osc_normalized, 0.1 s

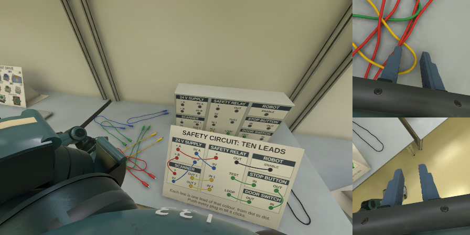R 336 -415 368, 42 -1 -91, 0 -100 1, 25. L 172 491 22, 21 -43 -87, -90 -43 -1, 30. Base. Head 37 40. Camera 97 52 586, 61 46 -64, 61 -80 0

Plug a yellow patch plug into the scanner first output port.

[0.000, 0.000, 0.000, 0.000, 0.000, 0.000, 0.55, 0.000, 0.000, 0.000, 0.000, 0.000, 0.000, 0.45, 0.000, 0.000, 0.000, 0.000, 0.000]
